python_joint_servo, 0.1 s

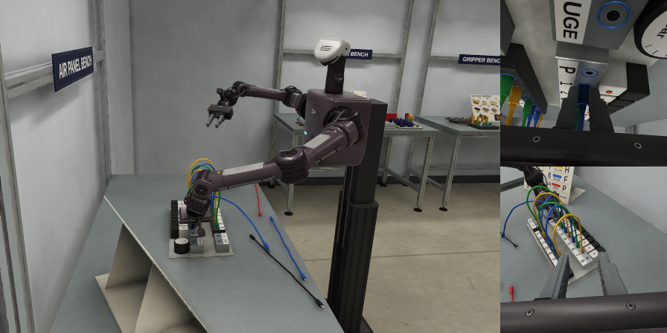R joints 108 95 -99 108 -46 41 -116, 497 -308 346, 44 76 -47, 87 -50 0, 33. L joints 69 35 -85 54 -57 31 25, 606 144 60, 5 -69 -72, 100 9 -1, 12. Torso joints 773. Base. Camera 678 1581 742, -18 -94 -30, -98 17 5
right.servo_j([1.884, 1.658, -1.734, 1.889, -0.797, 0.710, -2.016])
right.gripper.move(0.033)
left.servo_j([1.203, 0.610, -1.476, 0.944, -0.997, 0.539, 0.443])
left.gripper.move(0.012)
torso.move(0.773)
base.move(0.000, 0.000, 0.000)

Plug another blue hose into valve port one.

right.servo_j([1.885, 1.661, -1.733, 1.892, -0.799, 0.710, -2.017])
left.servo_j([1.203, 0.620, -1.469, 0.965, -1.000, 0.529, 0.451])
left.gripper.move(0.024)
